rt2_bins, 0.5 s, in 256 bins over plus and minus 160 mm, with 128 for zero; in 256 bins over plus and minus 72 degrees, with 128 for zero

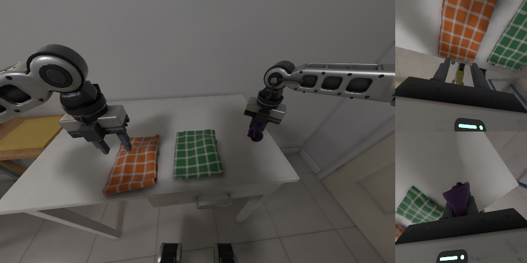R 474 -216 242, 0 0 -100, -47 -88 0, 21. L 347 223 303, 0 0 -100, 16 -99 0, 49. Base. Head 0 45. Camera 121 0 591, 71 0 -71, 0 -100 0

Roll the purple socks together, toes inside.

0 128 128 128 128 128 128 211 128 128 128 128 128 128 141 121 128 126 128 128
